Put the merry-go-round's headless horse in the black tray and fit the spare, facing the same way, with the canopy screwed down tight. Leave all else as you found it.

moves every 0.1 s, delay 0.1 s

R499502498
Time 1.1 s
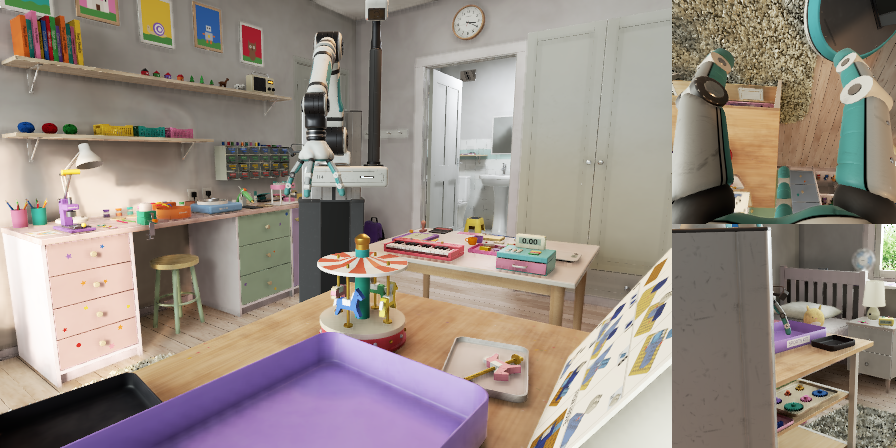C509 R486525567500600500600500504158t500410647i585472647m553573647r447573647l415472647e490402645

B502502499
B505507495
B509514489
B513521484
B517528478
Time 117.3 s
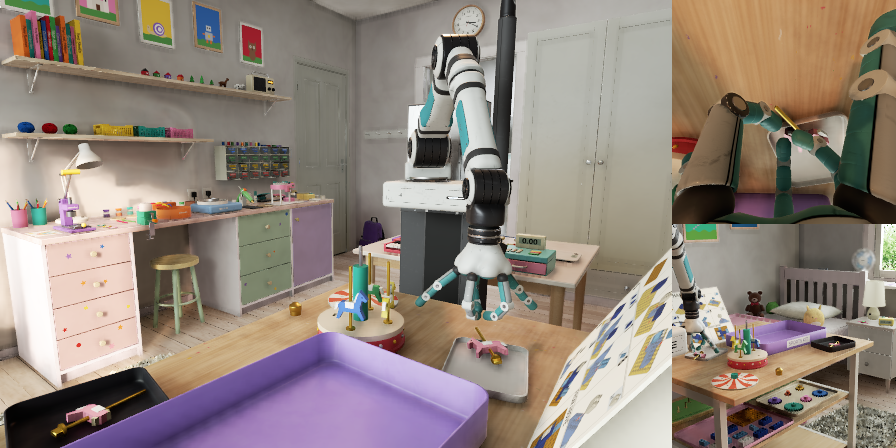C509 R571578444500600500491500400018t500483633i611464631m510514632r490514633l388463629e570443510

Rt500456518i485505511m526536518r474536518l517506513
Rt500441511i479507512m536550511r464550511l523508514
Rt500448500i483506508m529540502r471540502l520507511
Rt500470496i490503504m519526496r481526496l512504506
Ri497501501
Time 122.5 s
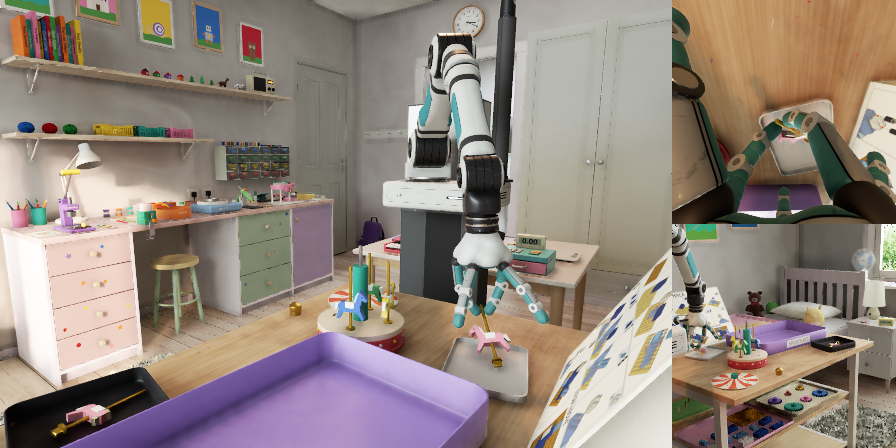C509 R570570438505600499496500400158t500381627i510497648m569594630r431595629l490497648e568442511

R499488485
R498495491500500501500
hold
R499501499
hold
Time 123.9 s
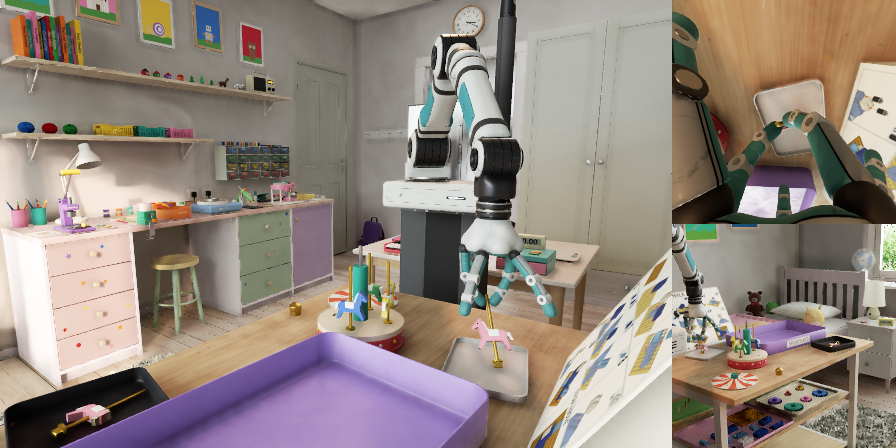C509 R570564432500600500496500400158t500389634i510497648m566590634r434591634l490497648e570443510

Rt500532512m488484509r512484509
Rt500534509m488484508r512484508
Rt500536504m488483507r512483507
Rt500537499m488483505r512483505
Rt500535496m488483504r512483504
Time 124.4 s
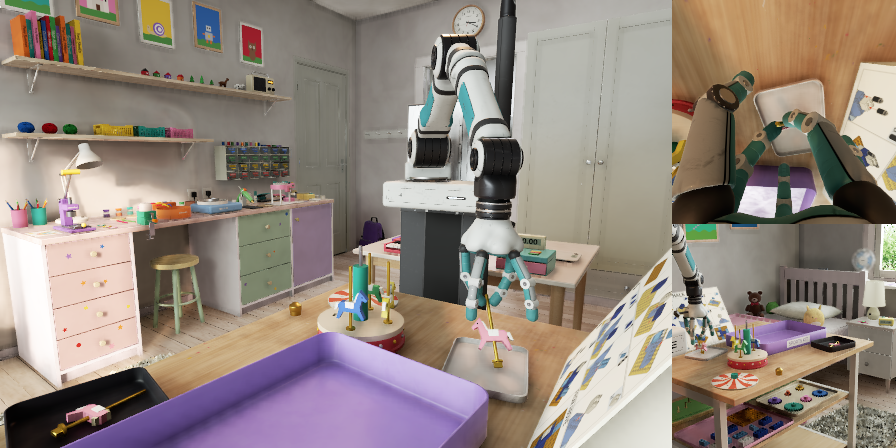C509 R570564432500600500496500400132t500440653i510497648m548566649r452566649l490497648e570443510

Rt500530494m487483502r512483502
Rt500520495m487483501r512484501
hold
Rm502502498r499502498
Rt500502499m488483497r512483497
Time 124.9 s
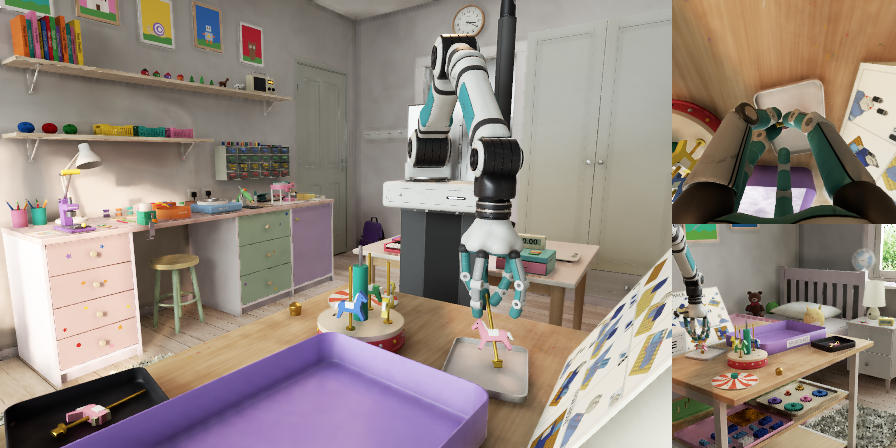C509 R570564432500600500496500400063t500483647i510497648m529541653r470542653l490497648e570443510

Rt500503498m491487499r508488500
Rt500504497m492489500r507490501
Rt500504497m492490499r507491500
Rt500501500m492489498r508489498
Rt500498502m492488497r509488497
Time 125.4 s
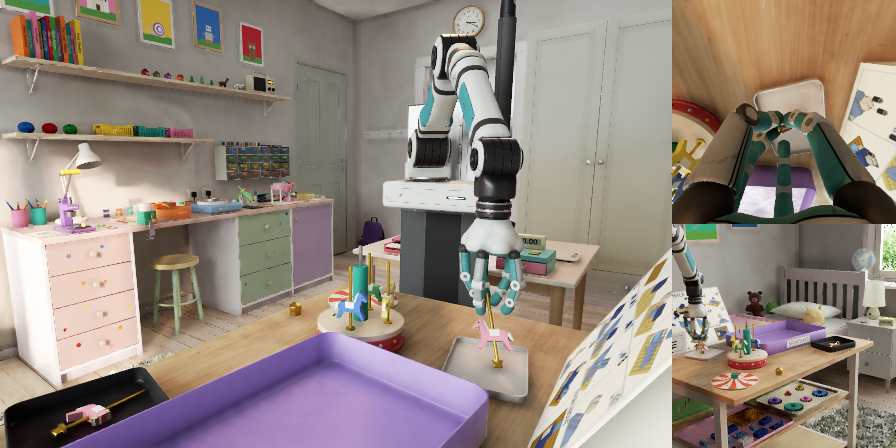C509 R570564432500600500496500400039t500486645i510497648m520527652r479529652l490497647e570443510

Rm492488496r509488496
Rt500498501m493490496r508489496
Rr506492497
hold
hold
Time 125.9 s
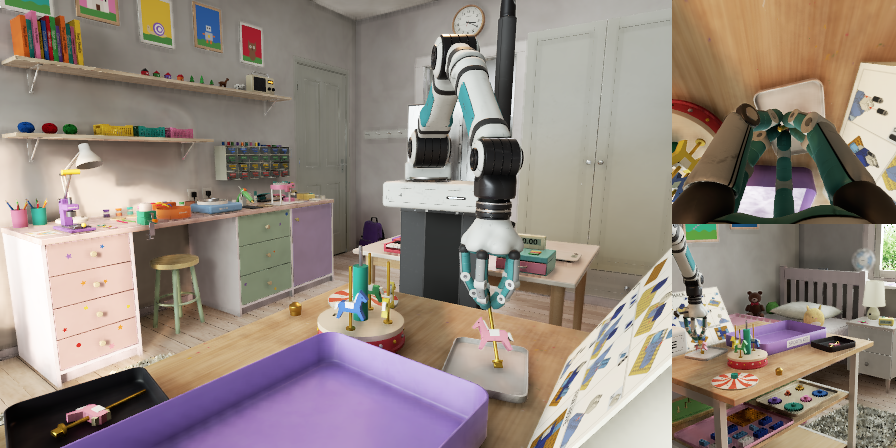C509 R570564432500600500496500400014t500484647i510497648m508511647r491512647l490497647e570443510

R499498494
R498495488
R498493481
R498492477
R498494474
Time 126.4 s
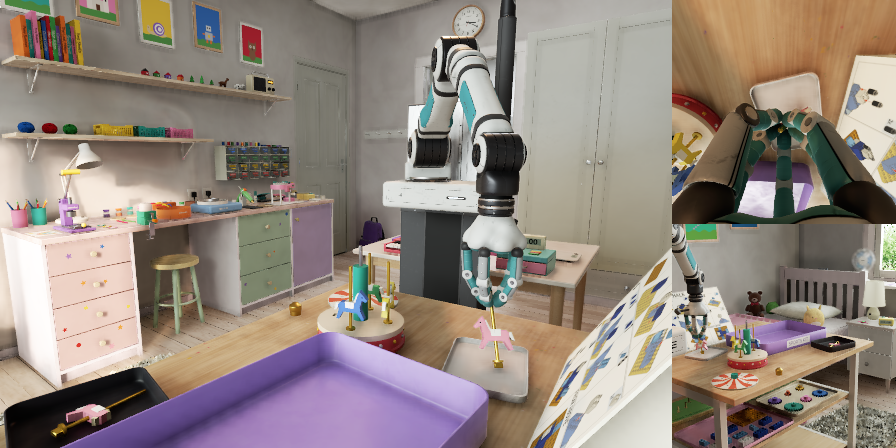C509 R570562428500600500496500400012t500484647i509496648m508511647r492511647l490496647e570445509

R498495474
R498498478
R498500483
R498501491
R498501496
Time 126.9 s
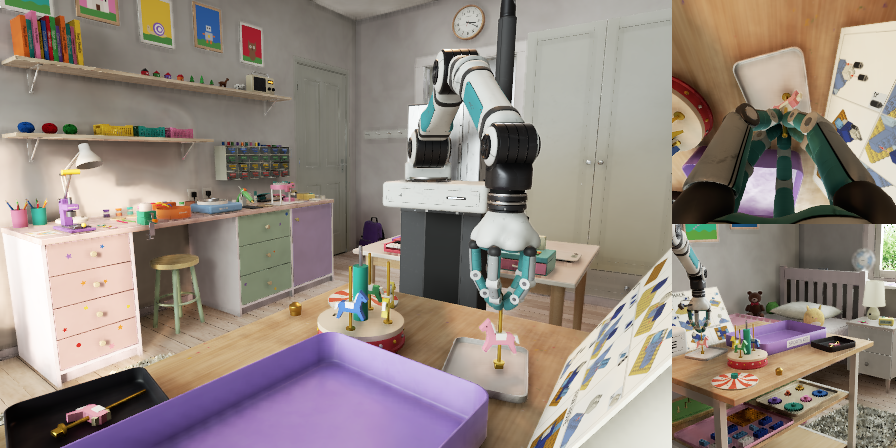C509 R569559416500600500496500400012t500484647i509496647m508511647r492511647l490496647e570453504

hold
hold
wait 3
Rt500514497i493503495m494492496r506491496l507503495
hold
Rm493490494r507490494l507502495
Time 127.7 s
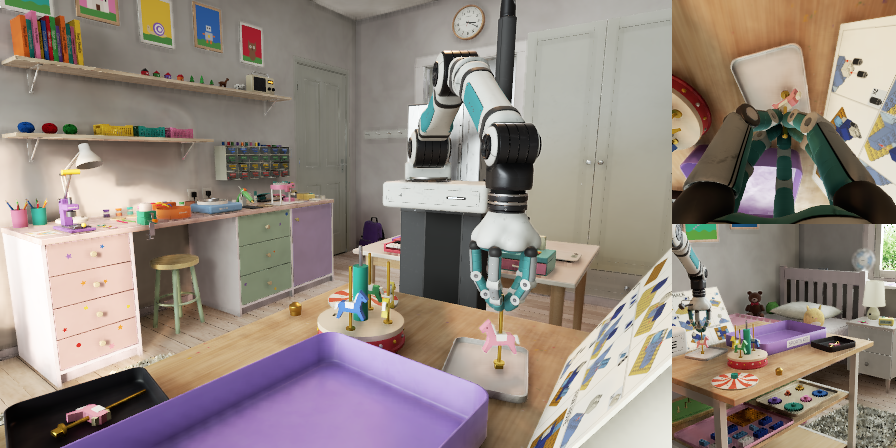C509 R569559415500600500496500400008t500486647i508497647m507509646r493510647l491497647e570454504

Ri491502494m491489493r509488491l512502492
Ri493501495m491488491l508501495
Rt500510494i489503493m490488490l511503493
Rt500515489i484506489m488487488l515505490
Rt500519486i484507489l515506490
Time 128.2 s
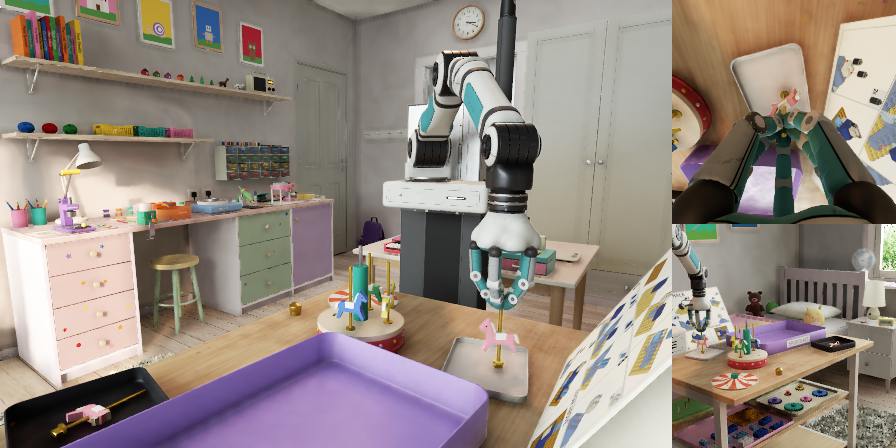C509 R569559415500600500496500400001t500491647i508496646m505506646r494506646l492497646e570454504

hold
Rt500506497i493502497m495494496l508502496
Rt500509495i489502494m492489492l512503493
Rt500513492i485503490m490487490l516503490
Rt500517490i483504489m489487489l517504489
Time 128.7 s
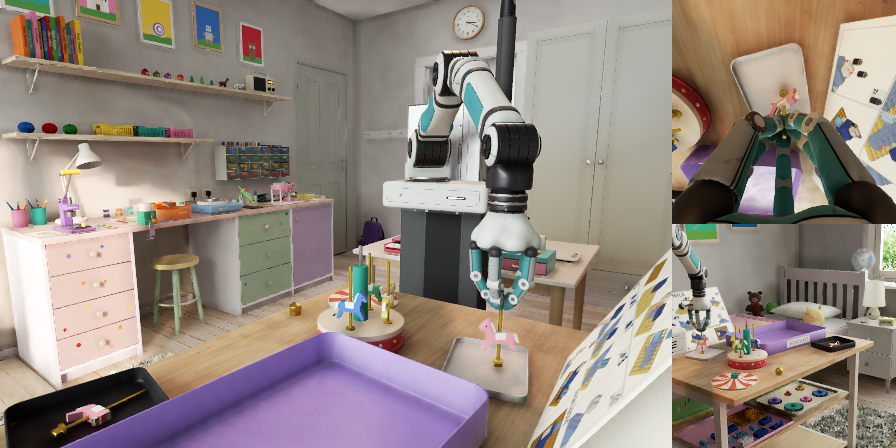C509 R569559415500600500496500400001t500492646i508498646m506507646r494507646l492498646e570454504

Rt500519488i483504489
R499501498t500522486i483504488l517504488
hold
R499501498
hold
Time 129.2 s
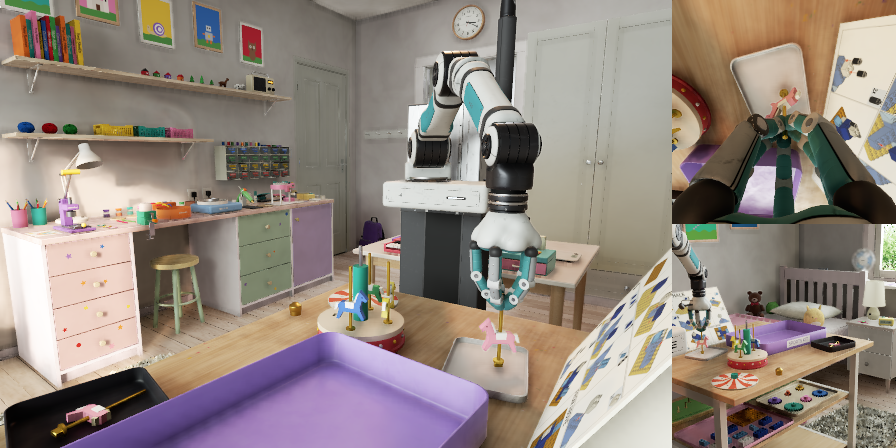C509 R569559415500600500496500400001t500495646i508499645m506508646r494508646l492499645e570454504

hold
Rt500504498i494500497m496494496r505494496l506500497
Rt500516488i478505483m486480482r515479482l522506483
Rt500528477i465510466m478469465r523469465l535510466
Rt500532472i462512459m475466459r525466458l538511459
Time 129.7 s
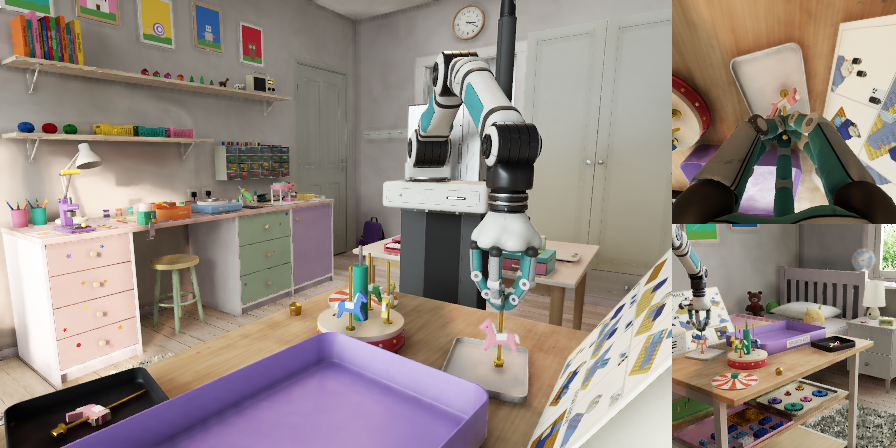C509 R569559415500600500496500400001t500494646i507499645m506508646r494508646l492498645e570454504

Rt500531473i462511461r525467460l537512461
Rm476467460l537511461
Rm476467461
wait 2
R499494498
R499485498
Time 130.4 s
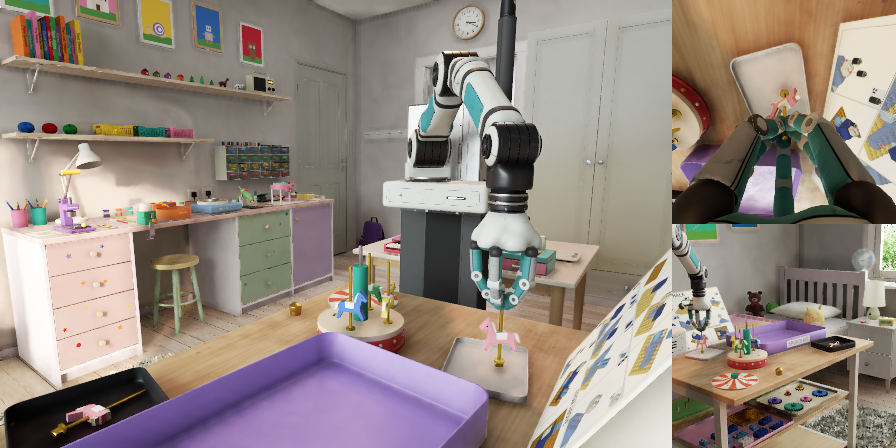C509 R569559415500600500496500400000t500495646i507499645m505507645r494507646l493499645e570454504

R499474499500498500500
R497469503500495500500
R489475519500490499500
R481485536500487499500
R476494547500486500500
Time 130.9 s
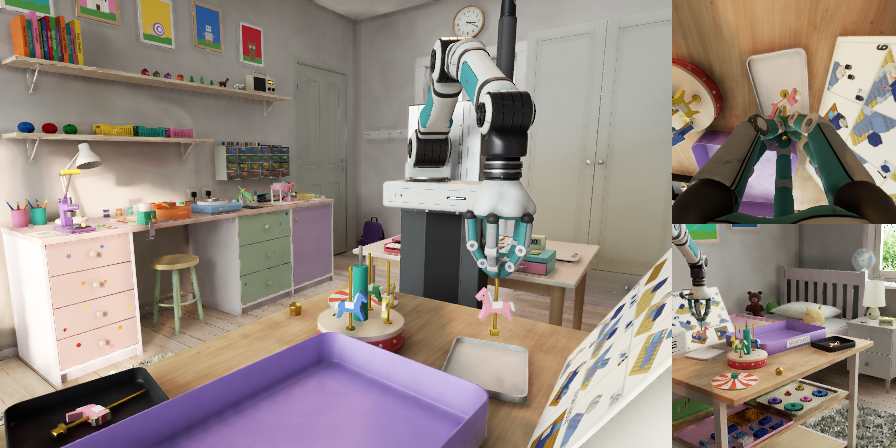C509 R567546421500600500506500400000t500495646i507499645m505507645r494507646l493499645e569445509

R475499549500486500500
R475501549500487500500
R475501549500487500500
R474501549501487500500
R473502548501487500500
